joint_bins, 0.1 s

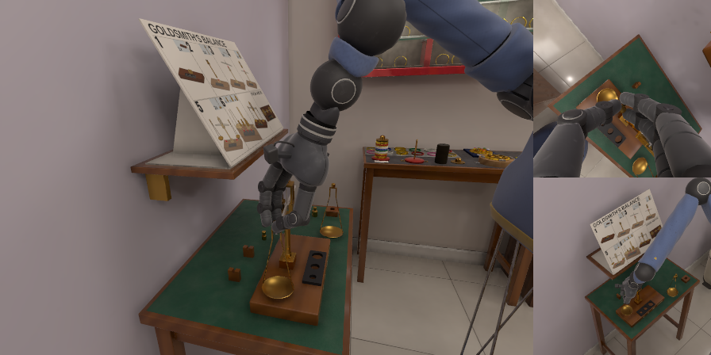R joints 128 3 -116 114 -65 5 -113, 689 117 202, 38 -7 -92, 59 -75 30, 0, tips 0 -12 176, 15 5 176, -15 12 179. Torso joints 607. Base. Camera 616 605 462, 17 -93 -33, -99 -16 -4

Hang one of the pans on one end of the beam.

129 129 129 128 127 130 127 1 128 128 128 128 128 128 128 128 128 128 128 128 128
